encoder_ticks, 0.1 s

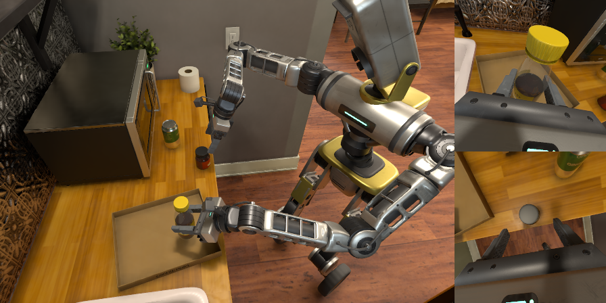R joints 88 74 -84 127 -109 90 80, 409 -321 128, 32 -17 -93, -47 -88 0, 89. L joints 52 0 -42 66 -134 40 -14, 641 -109 116, 61 -70 -38, -75 -66 0, 52. Torso joints 412. Camera 766 292 793, -40 -57 -71, -82 57 0
3050,2889,1098,3488,812,3075,2956,89,2634,2046,1569,2804,526,2498,1892,52,412

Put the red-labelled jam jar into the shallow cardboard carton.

3050,2889,1098,3488,812,3076,2957,89,2634,2054,1573,2752,556,2454,1850,50,412
